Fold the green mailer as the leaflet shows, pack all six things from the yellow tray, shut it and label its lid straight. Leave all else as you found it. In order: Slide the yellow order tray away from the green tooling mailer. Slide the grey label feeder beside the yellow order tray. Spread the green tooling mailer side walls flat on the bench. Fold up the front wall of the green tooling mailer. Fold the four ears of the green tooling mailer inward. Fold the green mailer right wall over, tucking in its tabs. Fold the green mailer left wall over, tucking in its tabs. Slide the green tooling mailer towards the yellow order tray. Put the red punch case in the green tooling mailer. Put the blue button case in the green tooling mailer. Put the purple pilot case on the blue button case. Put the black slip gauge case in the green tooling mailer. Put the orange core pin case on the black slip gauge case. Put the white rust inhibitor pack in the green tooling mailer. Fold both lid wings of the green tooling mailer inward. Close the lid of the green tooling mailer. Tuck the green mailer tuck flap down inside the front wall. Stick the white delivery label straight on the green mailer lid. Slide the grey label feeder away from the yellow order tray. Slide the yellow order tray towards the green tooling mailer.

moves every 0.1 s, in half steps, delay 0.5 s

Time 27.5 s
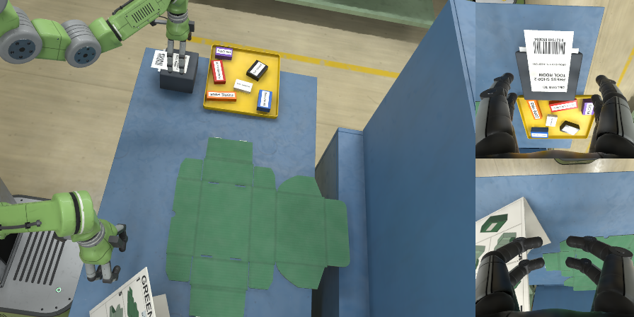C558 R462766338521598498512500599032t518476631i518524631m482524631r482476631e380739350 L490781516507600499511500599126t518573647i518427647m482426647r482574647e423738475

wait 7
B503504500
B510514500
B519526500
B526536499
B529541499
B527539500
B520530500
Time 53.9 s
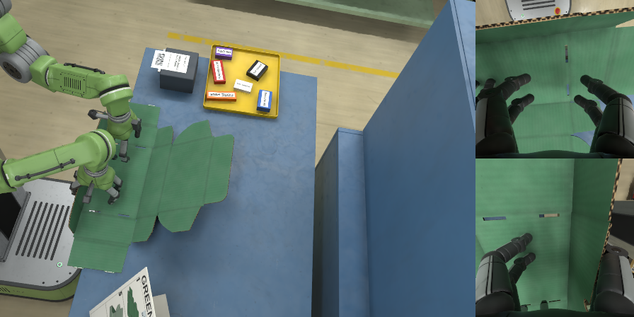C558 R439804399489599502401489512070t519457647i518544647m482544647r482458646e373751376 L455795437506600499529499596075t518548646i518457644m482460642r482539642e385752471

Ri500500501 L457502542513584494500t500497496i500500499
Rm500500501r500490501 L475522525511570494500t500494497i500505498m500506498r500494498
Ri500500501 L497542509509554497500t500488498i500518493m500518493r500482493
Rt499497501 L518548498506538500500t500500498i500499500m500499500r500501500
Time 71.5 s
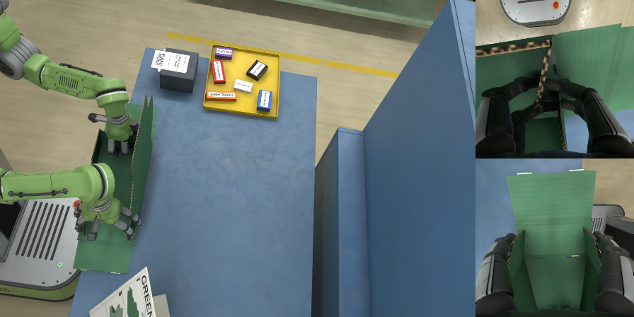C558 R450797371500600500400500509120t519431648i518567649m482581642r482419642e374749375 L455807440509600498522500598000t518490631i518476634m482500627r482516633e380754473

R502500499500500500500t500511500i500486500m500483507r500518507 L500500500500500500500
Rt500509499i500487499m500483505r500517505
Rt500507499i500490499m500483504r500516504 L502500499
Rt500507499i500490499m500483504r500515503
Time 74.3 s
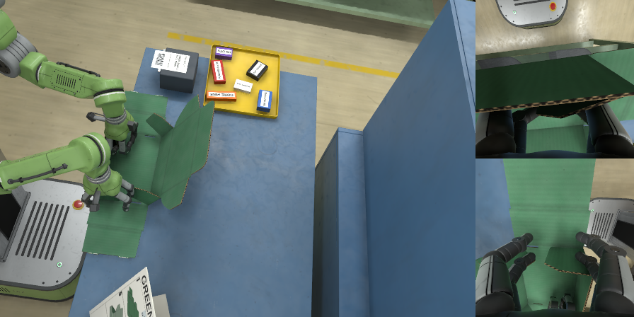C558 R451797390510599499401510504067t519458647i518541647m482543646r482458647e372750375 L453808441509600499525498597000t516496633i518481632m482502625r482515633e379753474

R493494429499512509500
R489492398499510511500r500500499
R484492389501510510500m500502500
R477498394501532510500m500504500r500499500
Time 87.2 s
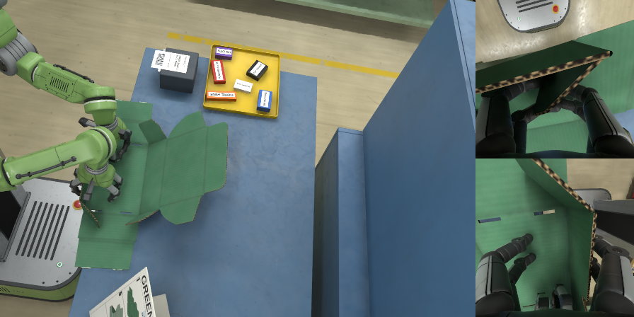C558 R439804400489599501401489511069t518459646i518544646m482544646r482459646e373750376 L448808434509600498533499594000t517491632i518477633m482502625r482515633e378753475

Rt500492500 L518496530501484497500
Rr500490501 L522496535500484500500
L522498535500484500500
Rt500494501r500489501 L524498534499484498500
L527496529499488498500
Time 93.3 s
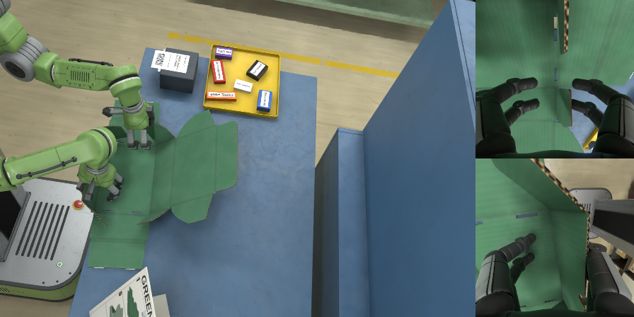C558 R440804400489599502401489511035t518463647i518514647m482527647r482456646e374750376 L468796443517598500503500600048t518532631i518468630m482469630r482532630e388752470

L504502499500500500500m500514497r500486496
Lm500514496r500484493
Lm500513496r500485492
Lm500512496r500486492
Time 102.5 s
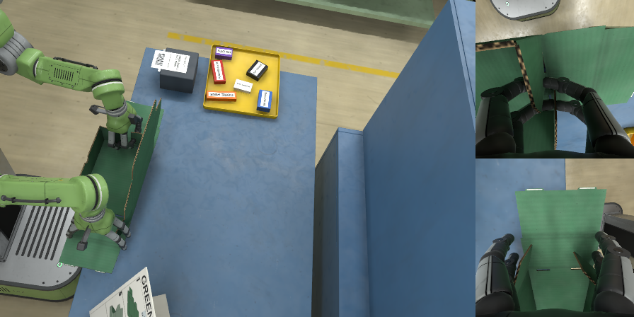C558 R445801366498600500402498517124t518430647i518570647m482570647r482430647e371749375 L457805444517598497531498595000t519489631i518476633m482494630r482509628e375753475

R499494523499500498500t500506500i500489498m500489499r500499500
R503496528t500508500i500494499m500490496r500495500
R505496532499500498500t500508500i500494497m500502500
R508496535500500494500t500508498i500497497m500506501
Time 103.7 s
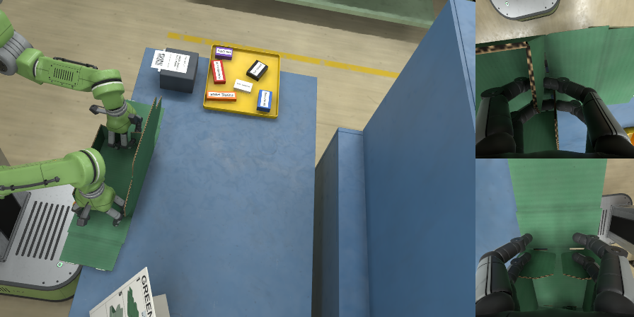C558 R446797380505600499402505519052t518461646i518529642m482529642r482458647e368749375 L457805445517598497531498595000t519489631i518476633m482494630r482509628e375753475

Rm500538502r500467501
Ri500505501r500480499
Rm500510499r500490500
Rm500501501r500497501
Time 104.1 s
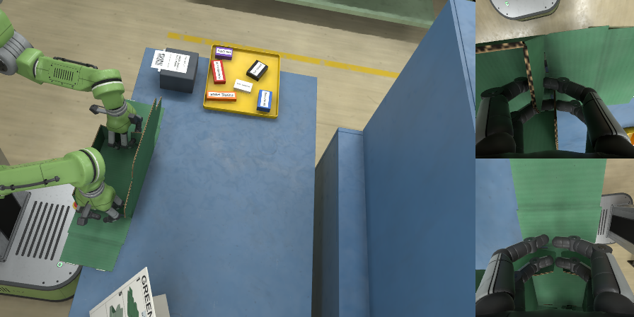C558 R446797380505600500402505519023t518476641i518515634m482518634r482482636e368749375 L457805445518598497531498595000t519489631i518476633m482494630r482509628e375753475

Rm500496502r500502502
Rm500492502r500506503
Rt500495504i500502503m500490505r500507505
Rm500492505r500507505
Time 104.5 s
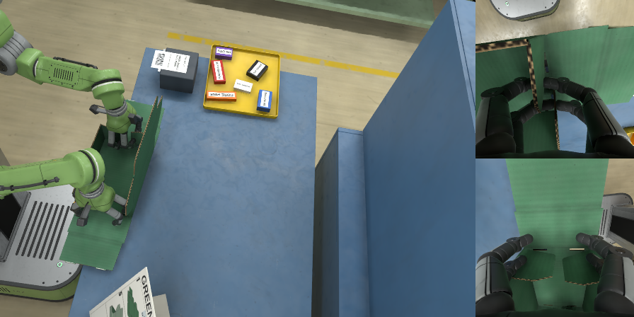C558 R446797380505600500402505519065t518459643i518541643m482561641r482443639e368749375 L457804445517598497531498595000t519489631i518476633m482494630r482509628e375753475

Ri500503503m500492505r500508505
Ri500503502m500490504r500508505
Rm500490503r500509504
Rr500513503
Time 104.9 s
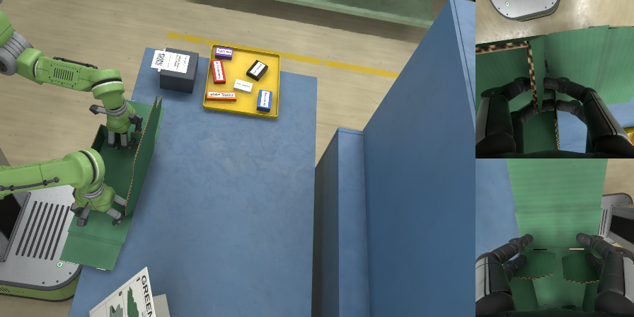C558 R446797380505600500402505519066t518459643i518541643m482557643r482444642e368749375 L457805445517598497531498595000t519489631i518476633m482494630r482509628e375753475

hold
hold
Rr500492496
Rr500492496
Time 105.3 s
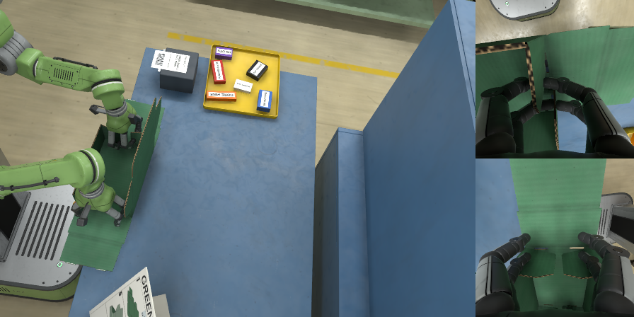C558 R446797380505600500402505519075t518454647i518545647m482547649r482451648e368749375 L457805445517598497531498595000t519489631i518476633m482494630r482509628e375753475

Rr500492496
Rr500492496
Rr500491496
R502498512499498498500r500491498
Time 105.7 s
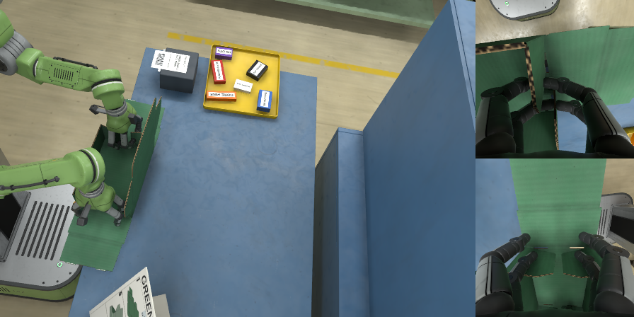C558 R446797380505600500402505519076t518454647i518546647m482542650r482461650e368749375 L457805445518598497531498595000t519489631i518476633m482494630r482509628e375753475

R506498530499498496500
R508500548498500494500
R510500560498500494500
R510500560498498494500
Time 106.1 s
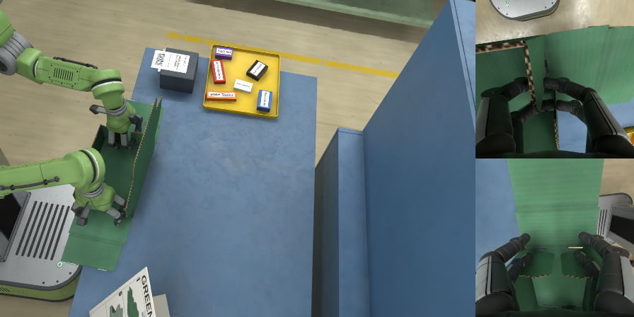C558 R446797380505600500402505519076t518454647i518546647m482541650r482454645e368749375 L457805445518598497531498595000t519489631i518476633m482494630r482509628e375753475

R508500548
R505500528501500497500r500508504
R502498512501500497500
Rr500508505
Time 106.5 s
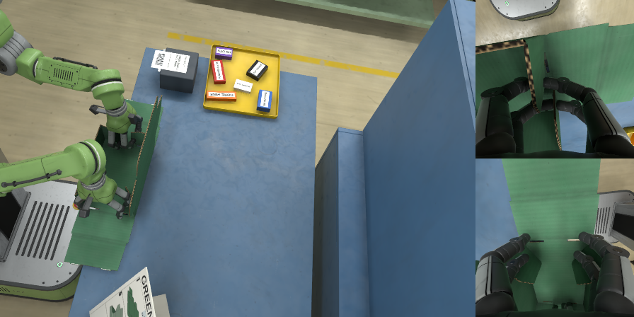C558 R447797387508600499402508518076t518454647i518546647m482541650r482447644e368750374 L457804445518598497531498595000t519489631i518476633m482493630r482509628e375753475

Rr500509504
R499500496r500508502
R497500491501500502500r500505499
R494496468501500504500r500495497
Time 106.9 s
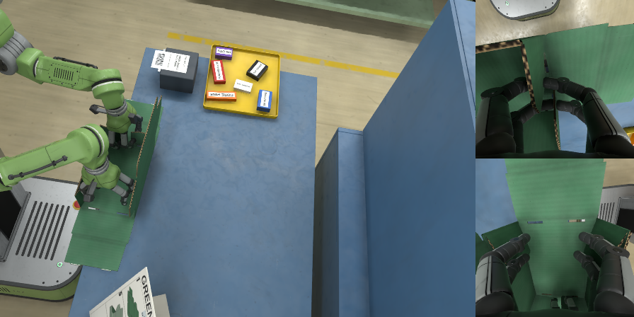C558 R449797395510599498402510518076t518454647i518546647m482541650r482450646e370750375 L457804445518598497531498595000t519489631i518476633m482494630r482509628e375753475

R487494430501500508500r500492496
R482492403501500510500r500492496
R478490391502500512500r500492496
R474494393502516512500r500495499 L497508499
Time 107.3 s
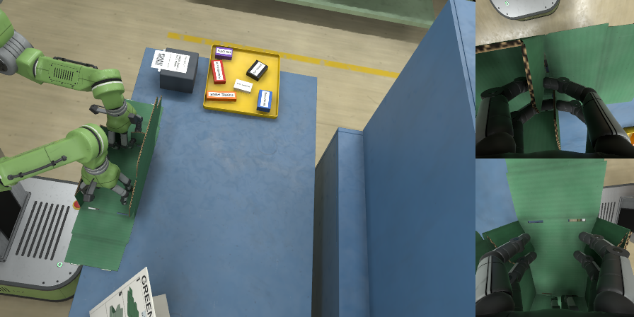C558 R449797395511599498402511517076t518454647i518546647m482541650r482461650e370750375 L457804445518598497531498595000t519489631i518476633m482494630r482509628e375753475

R472504398503544508500r500499501 L496516499
R476508422501552504500r500502502 L494518500
R487506460501532502500r500503502 L494516502
hold
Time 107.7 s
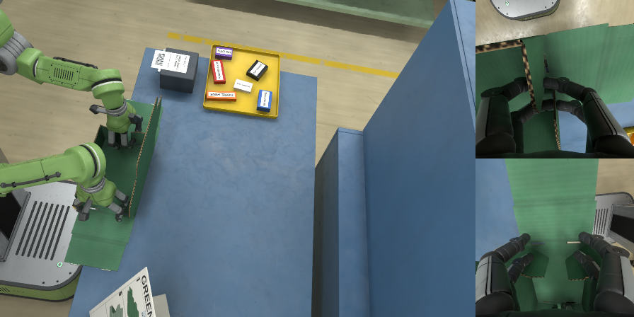C558 R446796380505600500402505518076t518454647i518546647m482541650r482454645e368749375 L457804445518598497531498595000t519489631i518476633m482494630r482509628e375753475

R501498504500496500500 L500500500500500500500
hold
hold
R498500501
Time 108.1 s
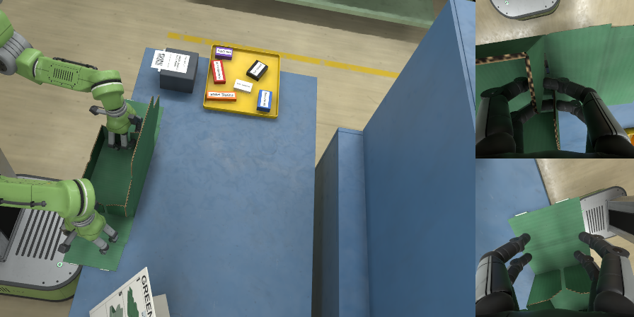C558 R442796362501600502408500540076t518454647i518546647m482541650r482452645e367748375 L457805445518598497531498595000t519489630i518476633m482494630r482509628e375753475

hold
R494502489500512500500 L496506501
R481508456501548502500 L492520503500502500500
R469514426501580504500 L488530502501504502500
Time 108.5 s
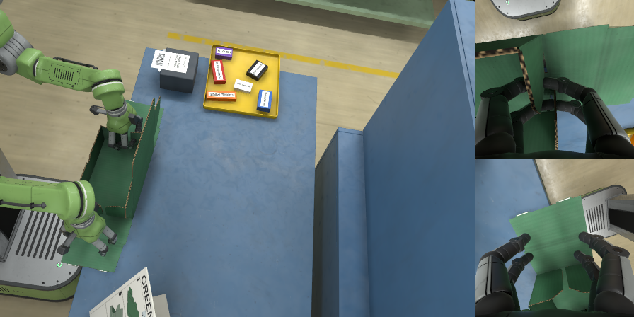C558 R442796361500600503409499542076t518454647i518546647m482541650r482454647e368748375 L457805445518598496530498595000t519489630i518476633m482494630r482509628e375753475

R462518413503594503500 L486528503
R462520412503596503500
R464518411503596503500
R465518415503594501500
R468514424501582502500
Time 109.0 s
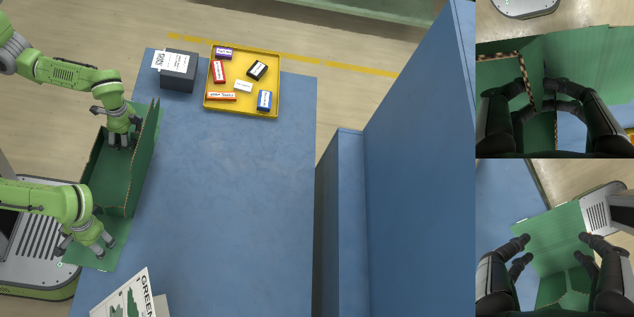C558 R440797357500600503417499555076t518454647i518546647m482541650r482454647e367749376 L457806445518598496531498595000t519489630i518476633m482494630r482509628e374753476

R474510443501564502500
R485506469501536502500
hold
hold
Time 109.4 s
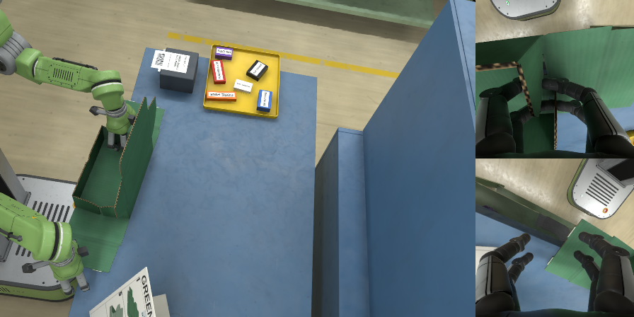C558 R433801339501600506471494595076t518454647i518546647m482541650r482454647e368751376 L457806445518598495532499595000t519488628i518475633m482494629r482509628e374753476

hold
hold
hold
R503498501
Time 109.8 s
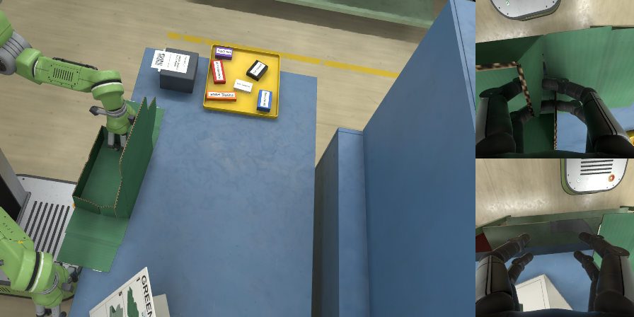C558 R428804327504600507517492598076t518454647i518546647m482541650r482454647e370752374 L457806445518598495532499595000t519488628i518475633m482494629r482509628e374753476

hold
R500498500
hold
hold
R490516501500502500500t500503498i500497498m500506497r500504498
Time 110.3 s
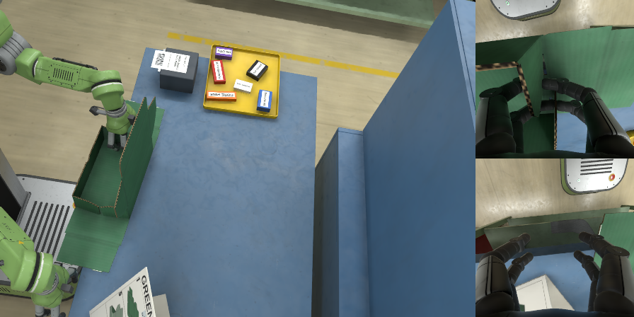C558 R428804327503600506517493598076t518454647i518546647m482541650r482454647e370752374 L457806445518598495532499595000t519488628i518475633m482494629r482509628e374753476

R478532499t500508492i500491491m500500494r500510491
R474540498500504500500t500511487i500488485m500495489r500513485
R478540499t500510487i500490487m500489484r500509487
R487546500t500502496i500497493m500492487r500503493
R496552501t500499500i500499497m500497493r500501497
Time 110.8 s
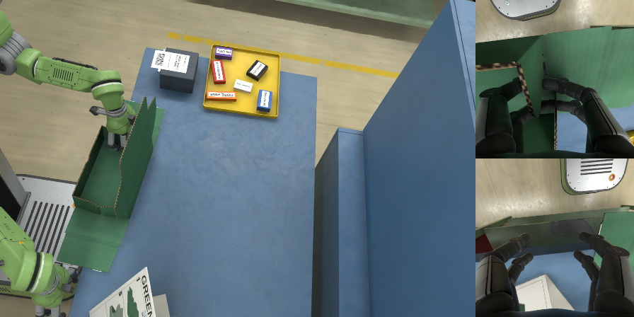C558 R428803326503600506517493598076t518454647i518546647m482541650r482454647e371752374 L457806445518598495532499595000t519488628i518475633m482494629r482509628e374753476

R501556504m500499497r500500499
R501554510t500501498
R503538522t500504498i500497500m500497499r500502500
R508514535t500507498i500491497m500491497r500509497
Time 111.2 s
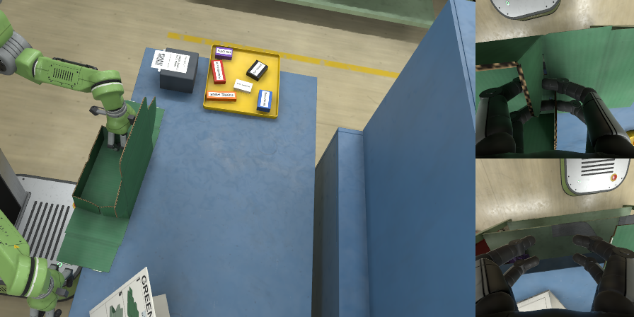C558 R424811326503600507519493598051t518466634i518533633m482536638r482468633e368753377 L457806445518598495532499595000t519488628i518475633m482494629r482509628e374753476

R508484537t500502497i500501500m500501500r500499500
R508456531t500499498r500497501
R517430524
R528416520i500504501
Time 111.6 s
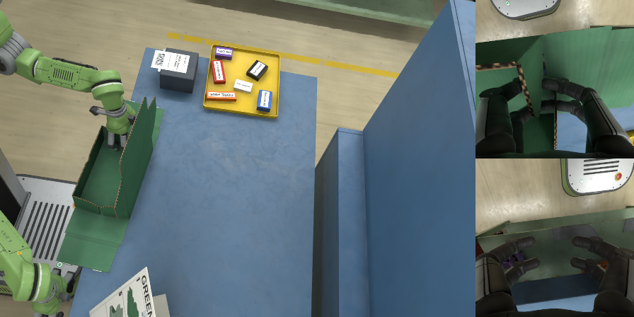C558 R423823327503600507519493598050t518465634i518532631m482532631r482468631e368754377 L457806445518598495532499595000t519488628i518475633m482494629r482509628e374753476

R541414522
R549418528
R549422538
R543430551500500500500i500499500
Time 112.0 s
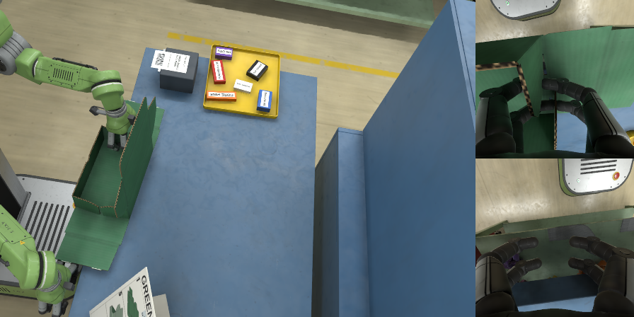C558 R425821333503600506519493598044t518469631i518529630m482530630r482470630e365754379 L456806444518598495532499595000t519488628i518475633m482494629r482509628e374753476

R531438568496500501500
R522444579494500502500
R516456585494500502500
R514468584494500502500
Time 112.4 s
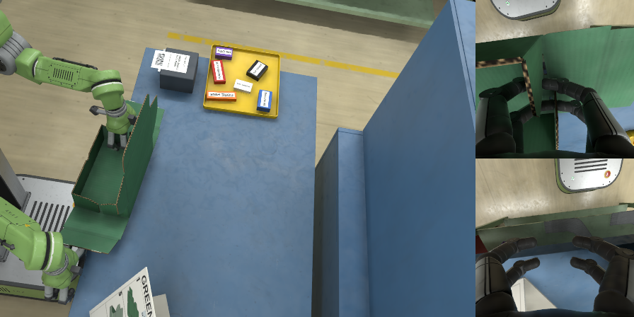C558 R433803338504600506519494598049t518468631i518533631m482532630r482468631e367752377 L457806445518598495532499595000t519488628i518474633m482494629r482509628e374753476

R511480576496500499500e495490497
R512488566499500496500e495494497
R512492559501500496500e499500498
R514492559500500494500i500500499e503502497
